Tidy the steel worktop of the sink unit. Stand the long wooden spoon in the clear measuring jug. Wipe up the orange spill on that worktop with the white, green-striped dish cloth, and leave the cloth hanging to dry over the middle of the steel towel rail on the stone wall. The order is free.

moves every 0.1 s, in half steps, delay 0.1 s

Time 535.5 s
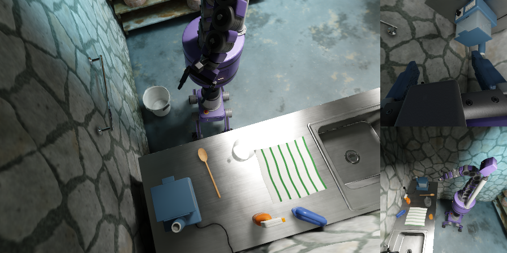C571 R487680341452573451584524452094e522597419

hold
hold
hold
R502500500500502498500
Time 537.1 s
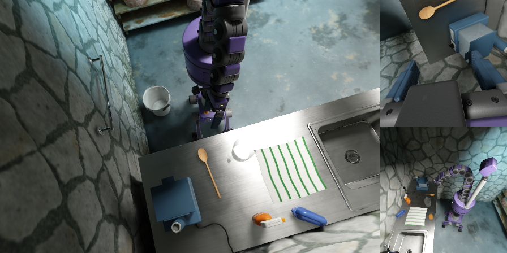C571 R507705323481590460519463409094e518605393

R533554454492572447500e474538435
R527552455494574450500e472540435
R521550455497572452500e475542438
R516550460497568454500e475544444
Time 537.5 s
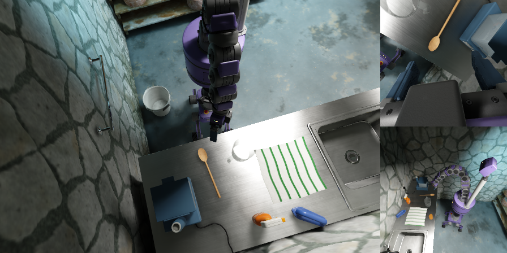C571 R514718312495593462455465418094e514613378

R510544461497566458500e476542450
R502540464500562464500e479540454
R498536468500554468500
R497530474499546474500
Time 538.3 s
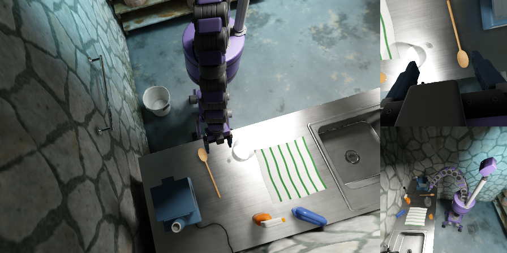C571 R515734299508592461403499476094e506628361

hold
hold
hold
hold
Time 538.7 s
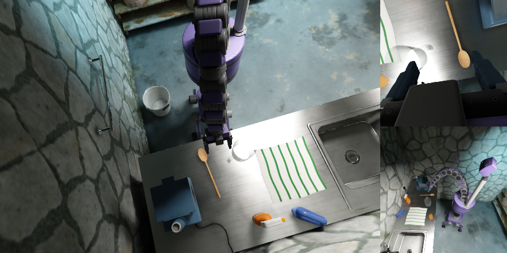C571 R515734298508591460402500479094e506629360

hold
R499496506
hold
hold
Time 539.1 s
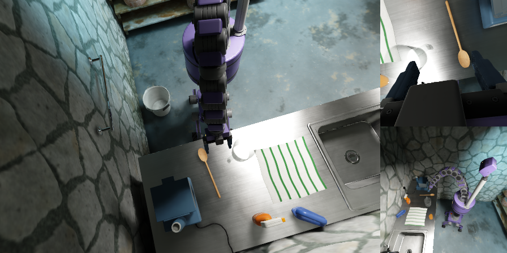C571 R515734299508591460402499478094e506629360

R500496502
hold
R500504496500500498460
R500520480500498498460
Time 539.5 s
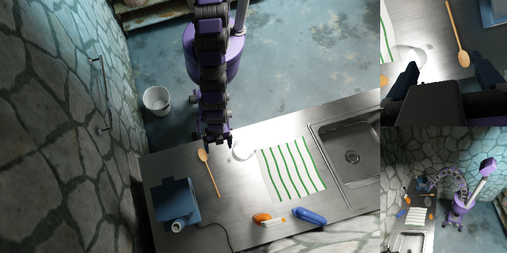C571 R515734299508591460402500478094e506629361

R499538458502496500460
R499556438502494502468
R502568427500492500500
R501572423500492500500
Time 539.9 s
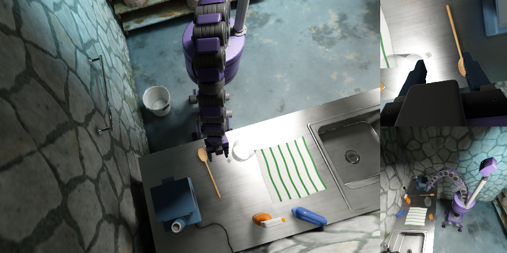C571 R515744288510592462403500475061e505637352

R499574424500492500500
R499574424498492500500
R497574424498492500500
R496576426500494502500
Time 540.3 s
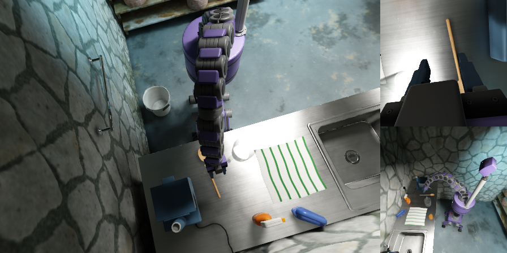C571 R515762271513593464405501469052e505657338

R498580430500494502500e523610441
R503582437
R507584453498496500500
R508578465
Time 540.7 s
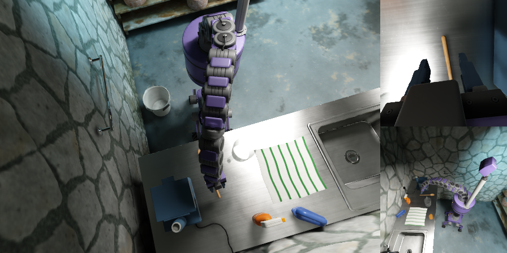C571 R515780256514593466406501465052e510681326

R507568475
R506552481498500498500
R505534489
R504518500
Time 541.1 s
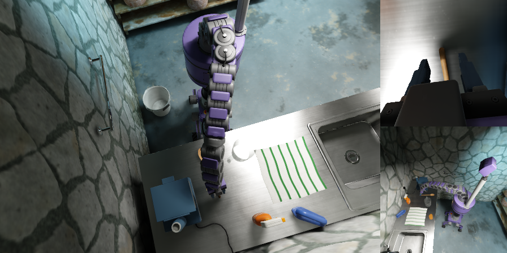C571 R516794250514593466407501464052e512701322

hold
hold
hold
hold
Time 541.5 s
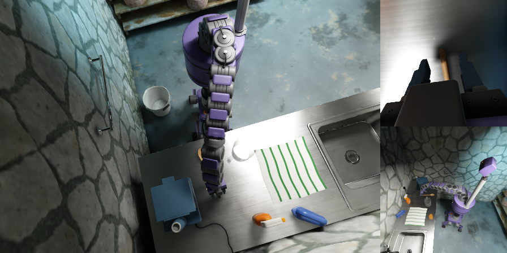C571 R517795250514593466407501464052e512704322

hold
R500496500
hold
R500496500
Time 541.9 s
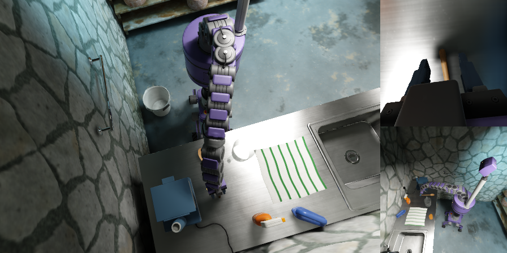C571 R517795250514593465407501464052e512704322

hold
hold
hold
R498500504
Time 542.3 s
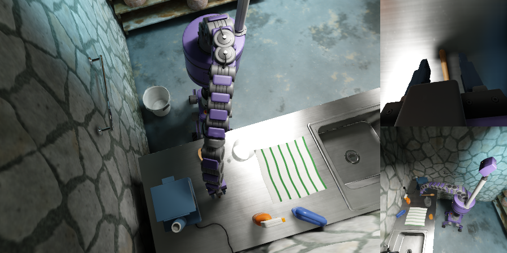C571 R517795250514593465407501464052e512704322

R498504504
R498508502
R500508502498500502500
R500510504
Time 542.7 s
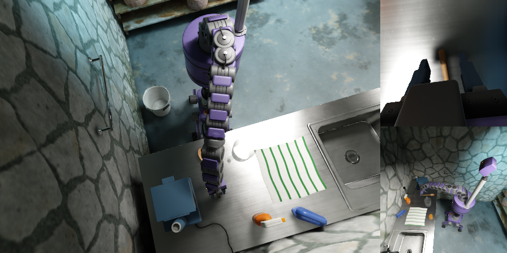C571 R517797250514593465407500464052e512705322

R500508504
R498508502
R498508502
R498510502
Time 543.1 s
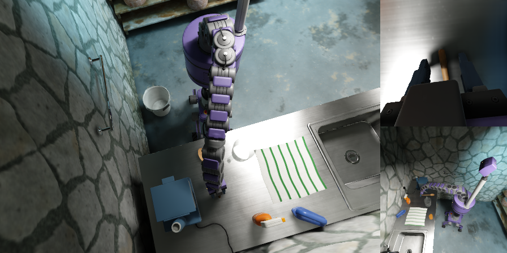C571 R517799250513593465407500464052e513707323

R498510502
R498510504
R500496502
hold
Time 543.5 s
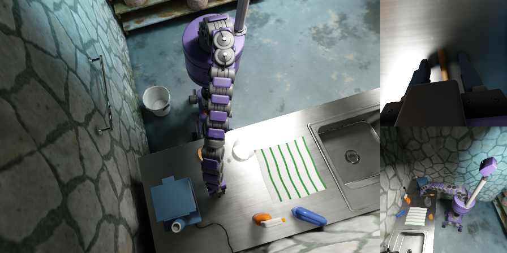C571 R517800250514593465407500464051e513709323

hold
hold
hold
hold
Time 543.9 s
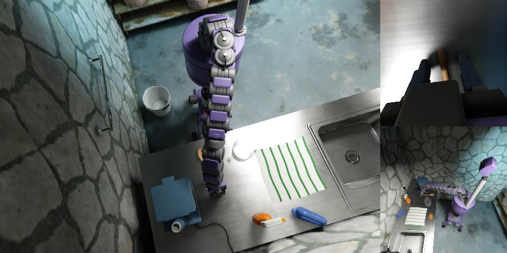C571 R517800250513593465407500464052e513709323

R498498504500500500460
R498498504500500500460
R498496502500500500460
R498496500500500500460
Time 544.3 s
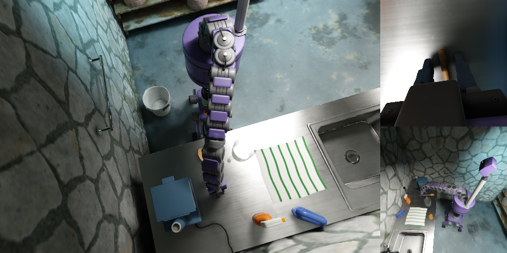C571 R517800250513593465407500464035e513708323

hold
hold
hold
hold
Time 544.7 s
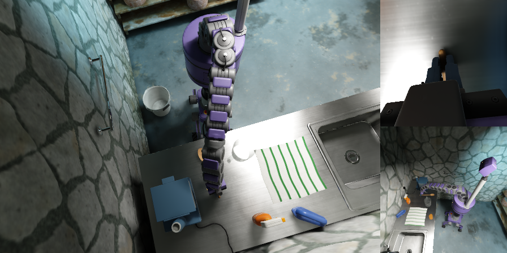C571 R517800250513593465407500464011e513709323

hold
hold
hold
hold
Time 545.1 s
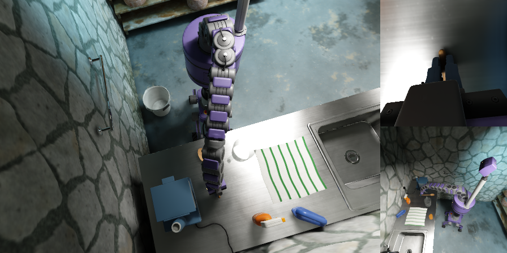C571 R517800250513593465407500464011e513709323

R498498504
hold
hold
hold
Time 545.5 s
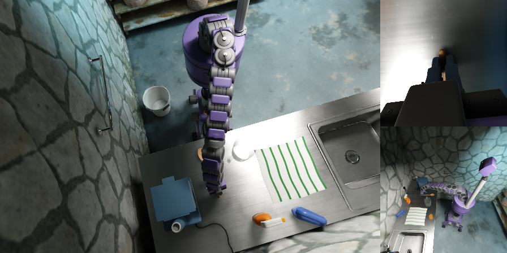C571 R517800250513593465407500464011e513708323

R500474500498500498500
R500446500496500498500
R500412500492500499500
R504396504492500497500
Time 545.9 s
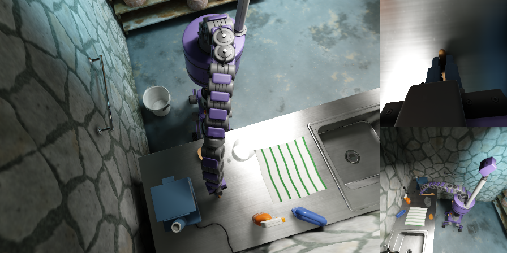C571 R517793250514592462407499464011e512702323

R508386501489502495500
R514386502487502495500
R521386504485502496500
R525386505483502494500
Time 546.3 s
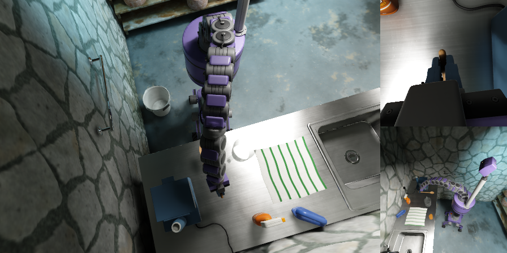C571 R519769250516587454406499465011e511679326

R529386505479502492500
R531388508479502492500
R533390510479502494500
R538388512477502493500
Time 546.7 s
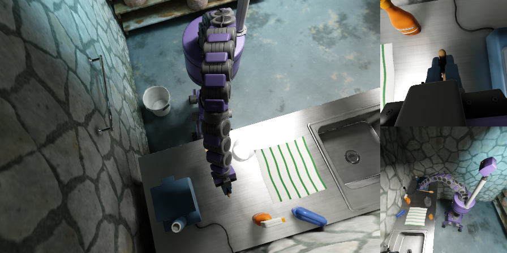C571 R525745252520578440406498467011e510659335

R540390516473502491500
R543398523471502491500
R545412527473502491500
R546426529473504491500
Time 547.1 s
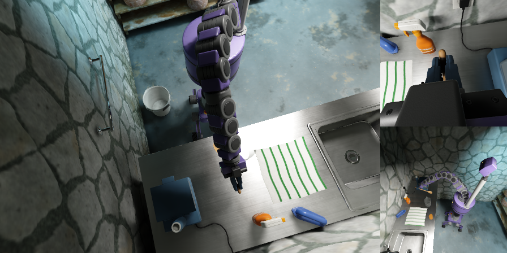C571 R534722255523563425405498469011e508646347

R544434531471504491500
R547438537469504490500
R551440544464502488500
R552446546462504488500
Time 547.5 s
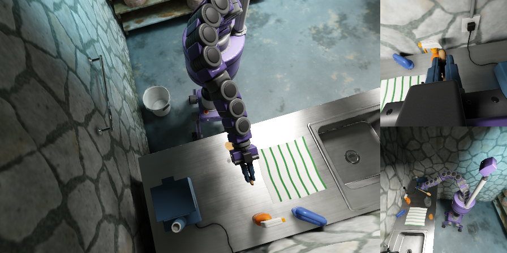C571 R544709263523543413404498473011e501650360

R552452548464502488500
R546456547464504488500
R539466544471502489500
R528476533477502493500e546476481
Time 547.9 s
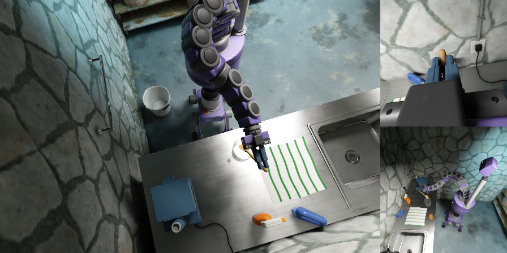C571 R555699273523516404403499476011e500656365

R514484520485502496500e548462478
Re529480489
hold
hold
